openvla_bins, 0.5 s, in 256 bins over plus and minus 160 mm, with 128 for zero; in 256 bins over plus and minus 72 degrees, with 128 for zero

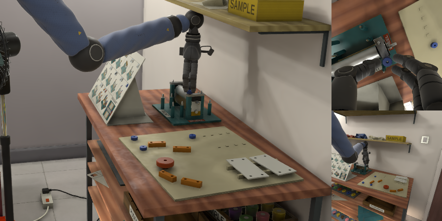R 98 -98 2151, -4 97 24, -13 24 -96, 25, tips 0 -24 176, 15 23 178, -15 23 178. Base. Camera 1464, 4 -95 -30

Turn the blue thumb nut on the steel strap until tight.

126 128 128 132 33 98 41 128 128 128 128 128 128 128 128 128 128 128 128
